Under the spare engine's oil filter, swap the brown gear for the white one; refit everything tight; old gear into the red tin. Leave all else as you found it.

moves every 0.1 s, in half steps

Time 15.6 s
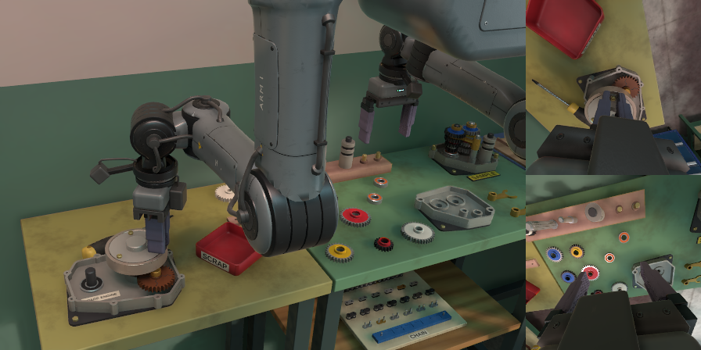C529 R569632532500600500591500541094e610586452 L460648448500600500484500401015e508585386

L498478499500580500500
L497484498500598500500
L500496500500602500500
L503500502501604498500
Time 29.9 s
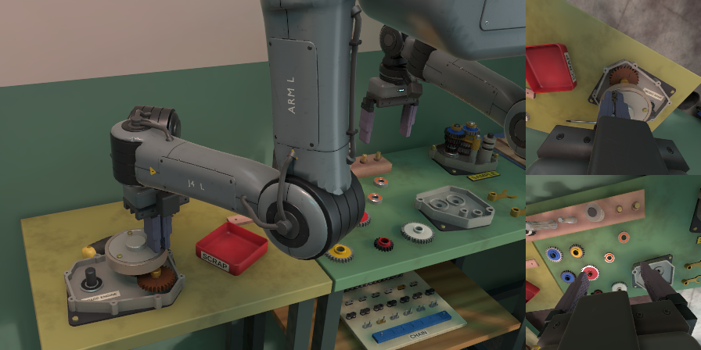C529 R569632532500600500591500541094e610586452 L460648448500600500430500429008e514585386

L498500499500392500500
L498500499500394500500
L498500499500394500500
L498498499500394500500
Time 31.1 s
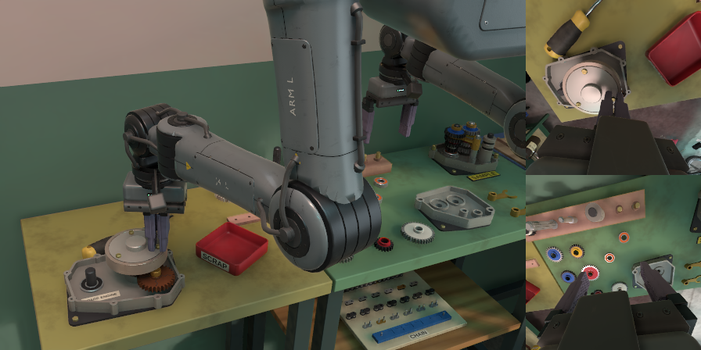C529 R569632532500600500591500541094e610586452 L460648447500600500599500511008e517583378

L500500500500394500500
L499500502500392500500
L500498500500392500500
L500498500500394500500e481504509
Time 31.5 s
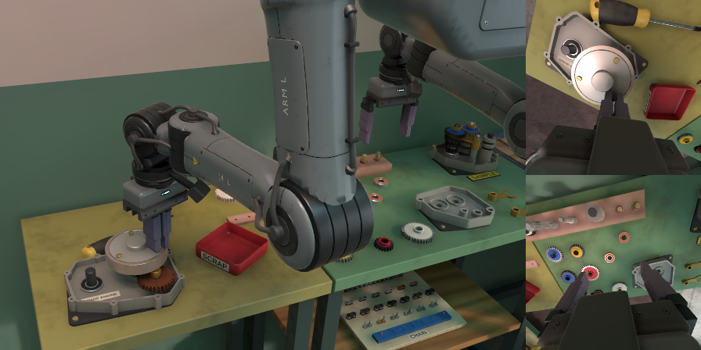C529 R569632532500600500591500541094e610586452 L460648448500600500567500574008e515583378

L500500500500394500500
L502500501500392500500
L500500500500394500500
L500500500500394500500
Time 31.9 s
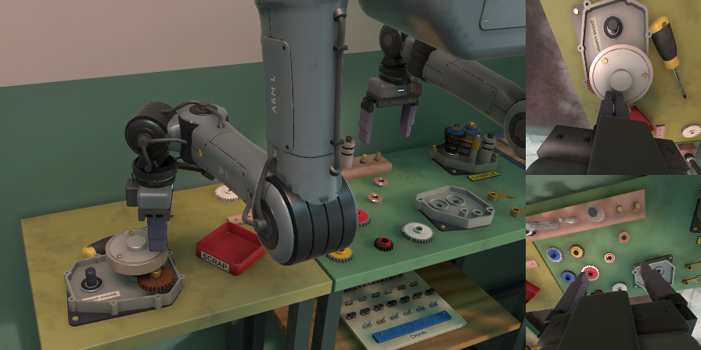C529 R569632532500600500591500541094e610585452 L460648448500600500483500598008e512584381

L500500500500392500500
L500498500500392500500
L500498500501394498500e487502508
L500500500501394498500e497500500
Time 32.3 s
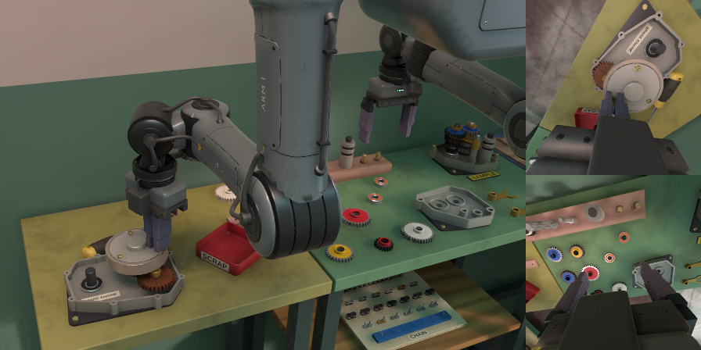C529 R569632532500600500591500541094e610586452 L460648448500600500416500555008e508585384

L500500500500392500500e500500497
L500498500500392500500e498498499
L498498499500392500500e498498496
L498496499500392500500e496500495
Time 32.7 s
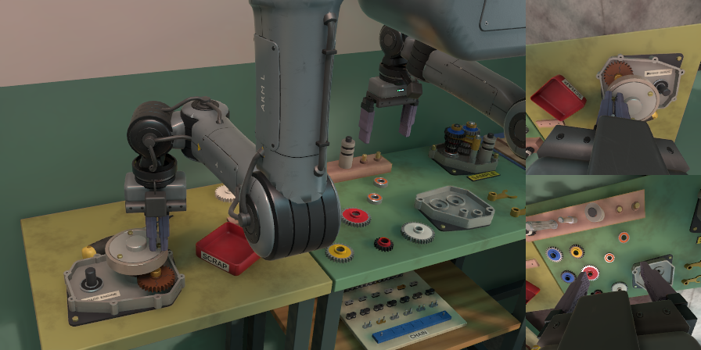C529 R569632532500600500591500541094e610586452 L460648448500600500403500476008e508585384

L498496499499392502500e496500495
L499496502499392502500e496498495
L499494502500392500500
L498498499500392500500e492502501
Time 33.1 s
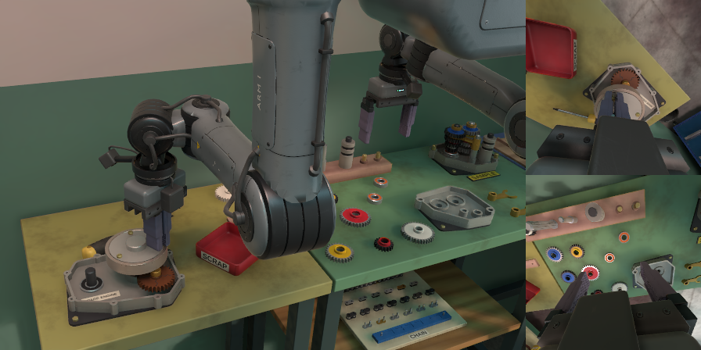C529 R569632532500600500591500541094e610585452 L460647448500600500452500412008e507585384

L500500500500400500500
L500500497500438500500
hold
hold
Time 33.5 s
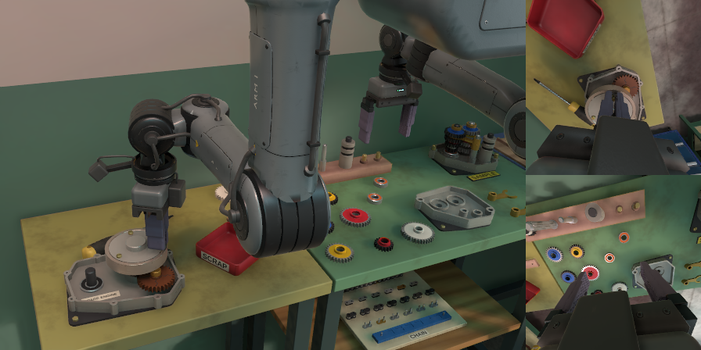C529 R569632532500600500591500541094e610585452 L460647447500600500487500401008e505585385

hold
L499490502500500500500
L502480504500506500500e466496471
L511480515500540500500e472496473
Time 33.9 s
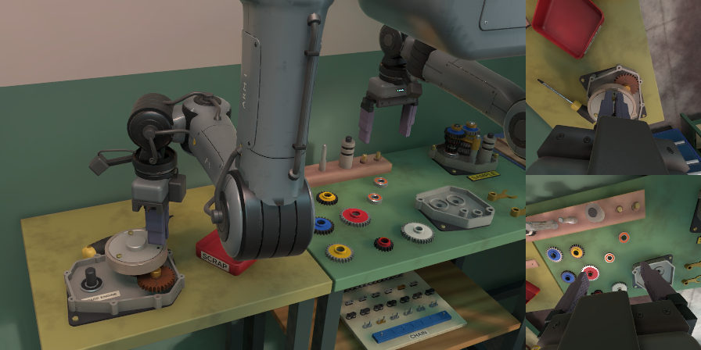C529 R569632532500600500591500541094e610586452 L460644448500600500481500402008e501585382

L524484532500576500500e485498487
L533492543500592500500
L534500546500598500500
L532504545501600498500
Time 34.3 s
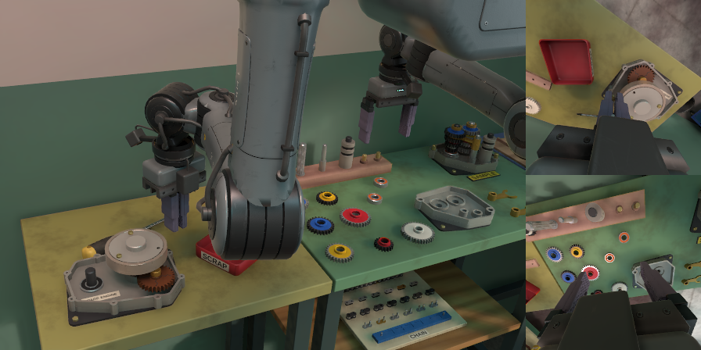C529 R569632532500600500591500541094e610586452 L467643457500600499422499438008e499585381

L532506545503600500500
L533506543503600500500
L533508543500600500500
L532508545500600500500
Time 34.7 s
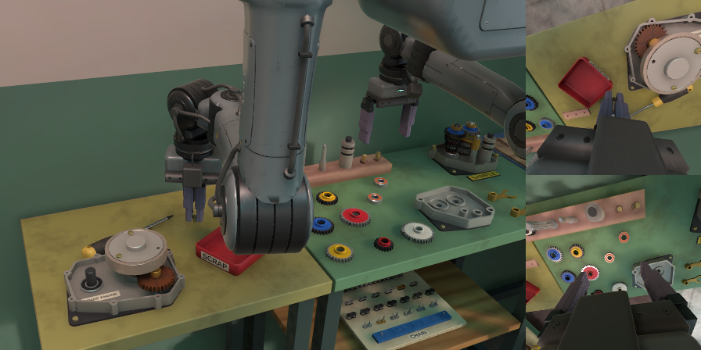C529 R569632532500600500591500541094e610586452 L474645467500600499400500510008e501585384

L532508545500600500500
L533510543501600498500
L533510543501600498500
L532510545501600498500
